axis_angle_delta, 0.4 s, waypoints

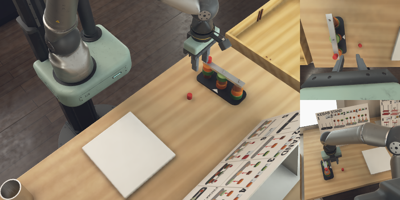R 419 270 951, 1 0 -100, 9 -100 0, 37. Camera 905 -278 1781, -48 33 -81, 65 76 -7

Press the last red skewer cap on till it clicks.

position: 1.0 -4.9 -7.2; rotation: -0.06 0.12 -0.99 0.5; gripper: 4.2
